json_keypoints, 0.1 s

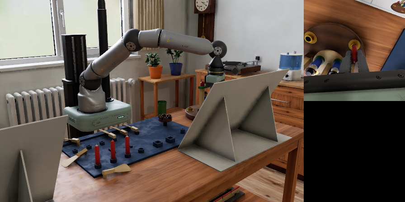R 631 288 100, -2 1 -100, 34 -94 -1, 13. Base. Camera 1387 -678 431, -75 61 -26, 63 77 -1
{"arm": {"points": [633.1, 287.1, 219.8, 625.5, 303.1, 100.0, 636.7, 272.5, 99.7]}, "base": [0.0, 0.0, 0.000]}

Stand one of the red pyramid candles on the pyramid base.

{"arm": {"points": [631.5, 287.5, 216.9, 626.2, 297.5, 97.0, 633.1, 278.7, 96.8]}, "base": [0.0, 0.1, 0.000]}
